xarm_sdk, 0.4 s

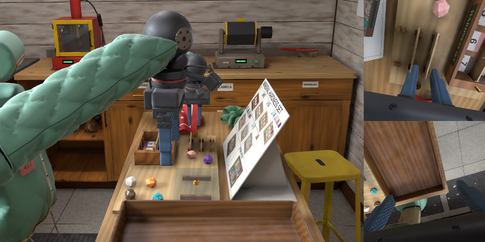R 631 -377 316, 0 0 -100, 0 -100 0, 110. L 626 341 108, -1 0 -100, -100 -5 1, 22. Camera 730 -1106 628, -10 94 -34, 100 10 -1
right.set_servo_cartesian([631.1, -377.0, 315.7, 179.9, 0.1, 0.0])
right.set_gripper_position(850)
left.set_servo_cartesian([626.3, 341.1, 108.3, 179.6, -0.1, -86.9])
left.set_gripper_position(169)

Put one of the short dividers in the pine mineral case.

right.set_servo_cartesian([631.2, -377.0, 315.3, 179.9, 0.1, 0.0])
left.set_servo_cartesian([650.4, 355.7, 78.3, 180.0, 0.2, -86.9])
